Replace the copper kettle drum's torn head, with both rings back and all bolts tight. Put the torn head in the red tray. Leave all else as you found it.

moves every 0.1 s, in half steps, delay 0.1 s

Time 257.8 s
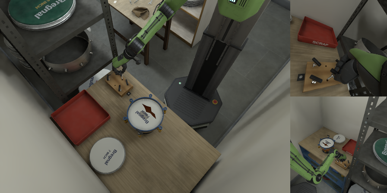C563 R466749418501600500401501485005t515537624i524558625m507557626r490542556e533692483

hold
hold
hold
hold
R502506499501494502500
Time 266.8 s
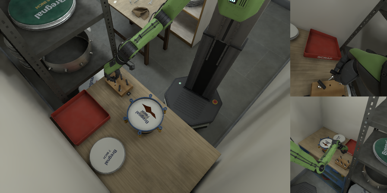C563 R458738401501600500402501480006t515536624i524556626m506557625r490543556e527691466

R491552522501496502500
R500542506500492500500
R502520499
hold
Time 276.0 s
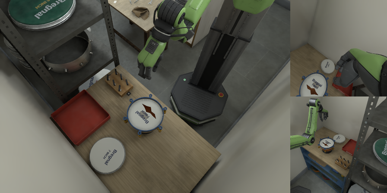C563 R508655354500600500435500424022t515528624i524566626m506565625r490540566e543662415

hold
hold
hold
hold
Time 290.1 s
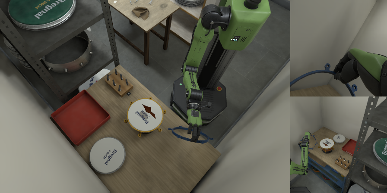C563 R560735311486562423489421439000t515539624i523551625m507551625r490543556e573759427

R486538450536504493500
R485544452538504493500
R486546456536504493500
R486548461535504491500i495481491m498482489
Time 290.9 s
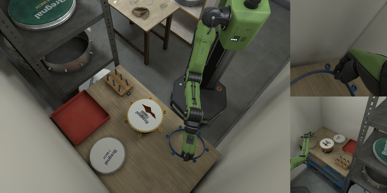C563 R554756294491593465478464409000t515539624i524551626m505552625r490543556e572744402

R489544481530504493500
R490542484527504492500
R491540488527504492500
R493536492523502494500
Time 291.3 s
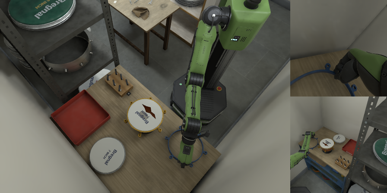C563 R553765290496599484474483405000t515539624i523551626m506552625r490543556e571733392

R493530494518500496500
R497518497510500498500
R498504501
Rt506538478i495481491m498482489
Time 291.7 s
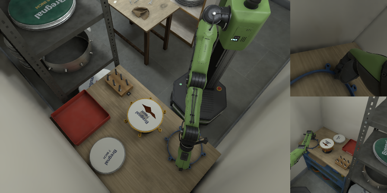C563 R552773289500600500473500404000t515539624i523551626m506552625r490543556e570722385

hold
R500500500t504530486i496485494m499486492
R500500500t501511496i498495498m499495497
Rt500499500i500501500m501501500
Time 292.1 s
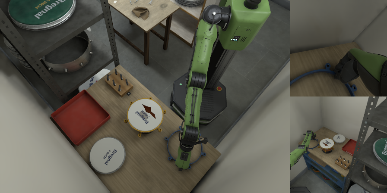C563 R552773289500600500473500404000t515539624i524551626m505552625r490543556e570722385

Rt501498500i501504500m502502500
Rt500498500i500504500m501503500
Rt500497500i500504500m500504500
Rt500490500i500512500m500511500r500498504
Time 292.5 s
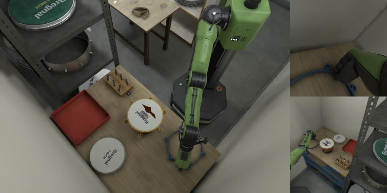C563 R552773289500600500473500404004t515536624i524555626m506554626r490543556e570722385

Rt500492500i500510500r500497506
Rt500496500r500497507
Rr500499506
R500496500r500500504
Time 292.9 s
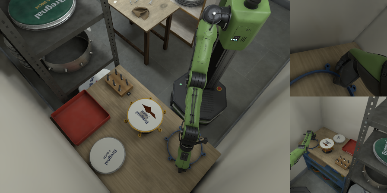C563 R551773289500600500473500404022t515528624i523565626m506565626r490540561e570722385

R501474502i500500499
R501448504500502500500r500500501
R503424514r500500501
R506410528500502500500
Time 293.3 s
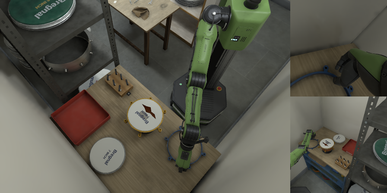C563 R552767290500600500472500404022t515528624i523565625m506565626r490540565e570723385

R509406542500502500500
R510408552502502499500
R514414561502502499500
R516420567502502499500
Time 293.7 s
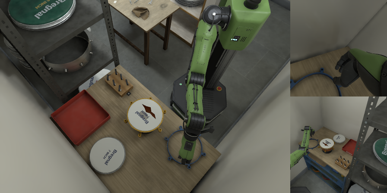C563 R553751296500600499471499404022t515528624i523566625m506565626r490540566e570727388

R517428575502502499500
R517438575502502499500
R512462549
R504488518
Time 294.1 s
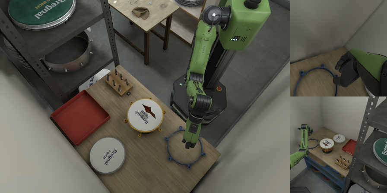C563 R557732313500600499469499405022t515528624i523566625m506565626r490540566e569732392

hold
hold
hold
hold
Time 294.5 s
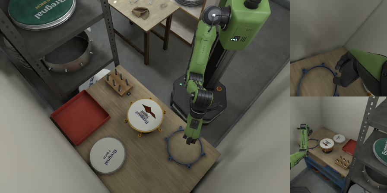C563 R557731315500600500469500405022t515528624i523566625m506565626r490540566e569732392

Rt500499500i500502501m500499499
Rt500490502i499512503m499492494
Rt500476502i497526502m499481477
Rt500466499i493533498m500480462
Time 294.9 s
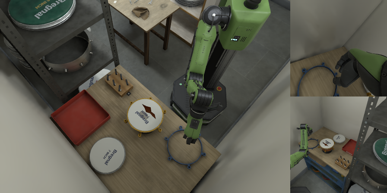C563 R557731315500600500469500405025t515526625i523570627m506562623r490540566e569732392

Rt500470497i493526496m501489464
Rm501499476
Rm501500488
hold
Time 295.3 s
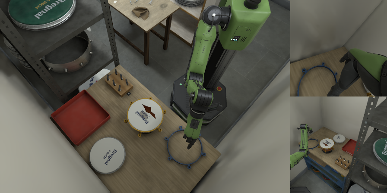C563 R557731315500600500469500405069t515490624i516604624m506544580r490540566e569732392

hold
Rm500500499
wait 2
R499472526492502503500t500511501i499493501
R497446555483504506500t500516501i499488501
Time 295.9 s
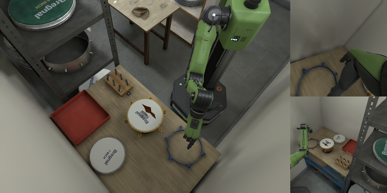C563 R557731315500600500469500405071t515488623i515604624m506543575r490540566e569732392

R498440571479506508500t500515497i500488500
R502448570481504507500t500511492i500493498
R501468544t501512484i500491488
R501490515498502501500t501509486i501489482
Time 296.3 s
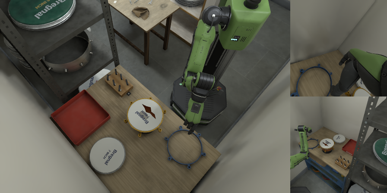C563 R557720327495599486467486407045t515507621i515590625m506543575r490540566e567736396

Rt501511491i501490485
R501500497500500500500t501510496i502491493
Rt500503499i500498499m500500499
Rt500509497i501490497m500500497r500500498
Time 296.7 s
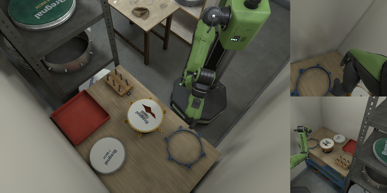C563 R557718329495599485466484407024t517521607i516575608m506543575r490540566e566737396

R500500500t500501500i500496500m499500500r499500500
Rm500500501r500500501
Rt501498501r500500501 B500500492
Rt500506498i501492497m500500499r500500499 B500500477
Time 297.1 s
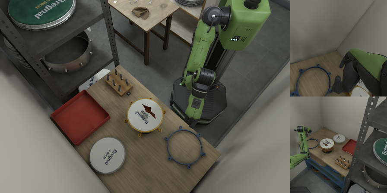C563 R557718329495599485466484407017t517524606i517569607m506543574r490540566e566737396

R499500503t500501500i500500501m500500501r500500499 B500500459
R497500503i500502501m500500501r500500501 B500500444
Rm500500501r500500501 B500500435
B500500433
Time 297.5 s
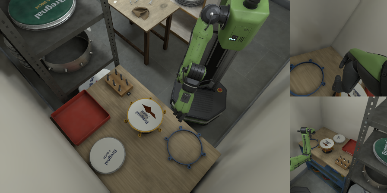C563 R542718338493599486456484411015t517526606i517568608m506543575r490540566e559737404

B500500436
B500500445
B500500458
B500500475
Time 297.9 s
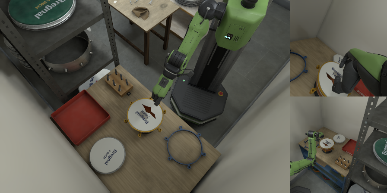C563 R519718357491599487441484421017t517525606i517570608m506543575r490540566e548737419

hold
R501500497
hold
hold
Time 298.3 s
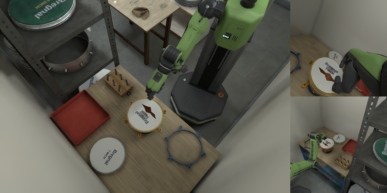C563 R514718362490599488437484424017t517525606i517570608m506543575r490540566e546737423

hold
R474502465497500503500
R449506429495498504500
R436510413493498505500
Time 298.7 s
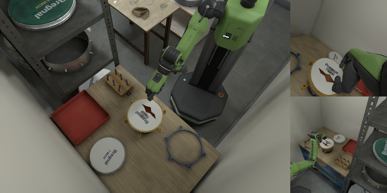C563 R513719359489599487438483424017t517525606i517570608m506543575r490540566e546736422

R436514413491498505500
R437518416490498508500
R439522420490498508500
R437528421490498508500
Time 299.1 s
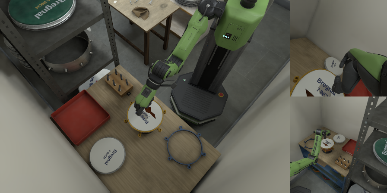C563 R499721341486597482439478424017t517525606i517570608m506543575r490540566e543729417

R435534422488498509500
R436542423488498509500
R440548430488498509500
R455556446488498509500
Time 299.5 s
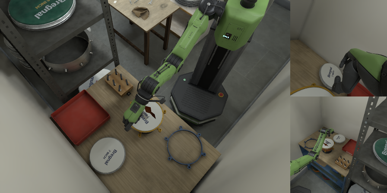C563 R485729324482595476442470425017t517525606i517570608m506543575r490540566e541720412

R469562462490498508500
R482564481
R494556496
R505534507
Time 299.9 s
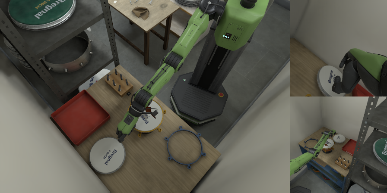C563 R478741315478593471444463426017t517525606i517570608m506543575r490540566e540714410

R510512516
R513500519
R513500519
R509500512
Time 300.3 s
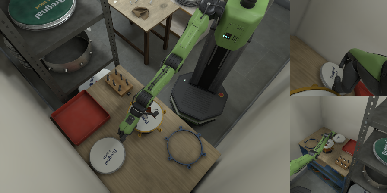C563 R480745318477593470444463426017t517525606i517570608m506543575r490540566e541721412

hold
Rt500496501
Rt500495501
R500500500
R492490490t500494501
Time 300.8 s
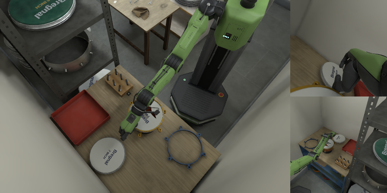C563 R480745319477593470444463426014t517528606i517570608m506543575r490540566e542723414

R487478481t499494501
R487462494496502501500t500498501
R494460517493504505500t500501500
R505482547488504509500t500502500
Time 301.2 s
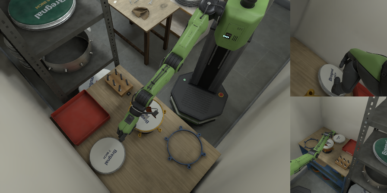C563 R478741317477592470444462427020t517522607i517570608m506543575r490540566e540718411

R516508567485504512500t500502499
R528520581484502514500
R541514587482500515500
R556506588483498513500
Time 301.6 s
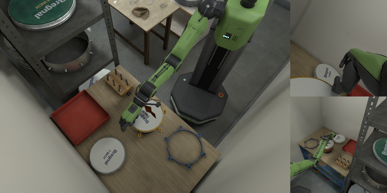C563 R481740330469587461446450432017t517524606i517570608m506543575r490540566e543736425

R564502587485496512500
R569500583487494511500
R572496580488492509500t500498501
R574490575490492508500t500497501
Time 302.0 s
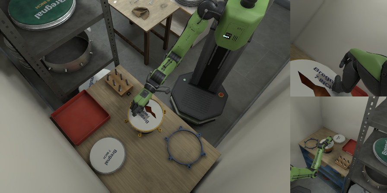C563 R494739348462578451453438437015t517526606i517570608m506543575r490540566e548752446

R577484572490490508500
R572492563491490505500t500499500
R557512551492492503500t500501500
R536534536494492502500
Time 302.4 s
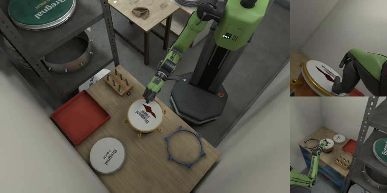C563 R509736363462572443461431439018t517523607i517570608m506543575r490540566e554760464

R518548521498494501500
R507544508500496500500
R503526501
R499508496
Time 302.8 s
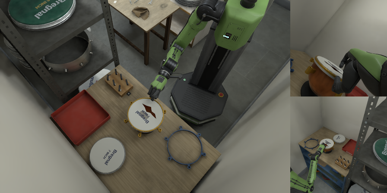C563 R514744368464571439464429439017t517524607i517570608m506543575r490540566e558762475

R498500494
R498498494
R499496496
R499494498
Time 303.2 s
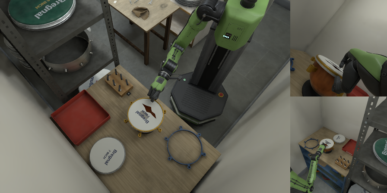C563 R514745367464571439464429439017t517524607i517570608m506543575r490540566e558762474

R499492498
R499492498500500500500
R499490498
R499490498
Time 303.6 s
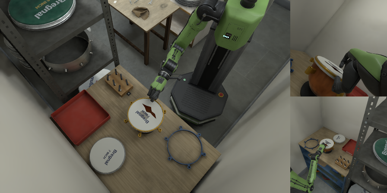C563 R514743367463571439464429439017t517524607i517570608m506543575r490540566e558762473

R499490496500502500500
R499492496
hold
R500500500500500500500
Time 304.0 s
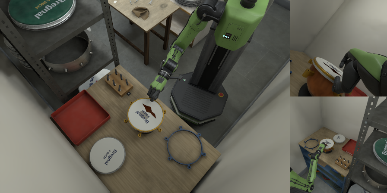C563 R513741366463571440463429440017t517524607i517570608m506543575r490540566e557761471

hold
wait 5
R500504500
R501506502
R501510504
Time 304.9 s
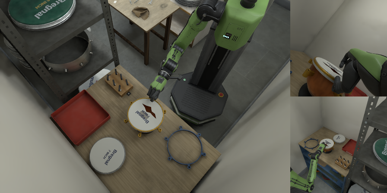C563 R513742366463571440463429440017t517524607i517570608m506543575r490540566e557761472

R501510504
R502512506500500500500
R502512506
R505506507500500500500
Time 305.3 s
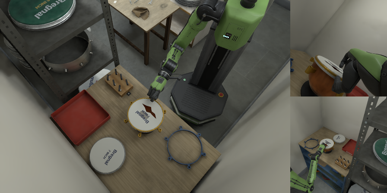C563 R514744367464571440464429439017t517525607i517570608m506543575r490540566e557762474

R505498509
hold
hold
R500500500500500500500
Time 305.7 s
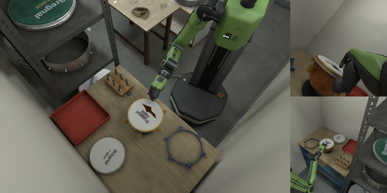C563 R514744368464571439464429439017t517525607i517570608m506543575r490540566e557761476

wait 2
R499502498
R499504496
R497504491
R495502485
R492500484
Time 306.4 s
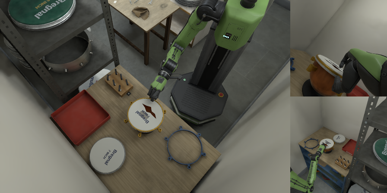C563 R514745368464571439464429439017t517525607i517570608m506543575r490540566e558762475

R493500488
R495500493500500500500
hold
hold
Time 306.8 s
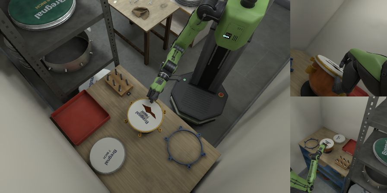C563 R513745365463571440463429439018t517523607i517570608m506543575r490540566e558762472

R503484503
R505464509500502500500
R492450495502504499500
R473452474504508499500
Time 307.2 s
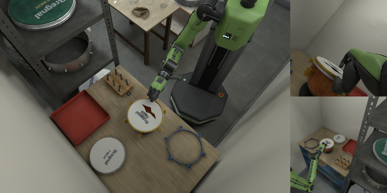C563 R513743366463571440463429439017t517524607i517570608m506543575r490540566e557761472

R450476450507510495500
R434504435509510495500
R427516429511508494500
R427516429511508494500
